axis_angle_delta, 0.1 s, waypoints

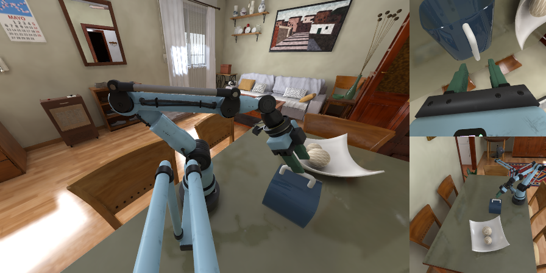R 306 -52 957, 60 -24 -76, 66 69 30, 46. Camera 4 -350 1235, 4 86 -52, 100 -5 0

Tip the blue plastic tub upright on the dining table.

position: 0.2 0.4 -1.6; rotation: 0.67 0.24 0.70 0.1; gripper: 3.4
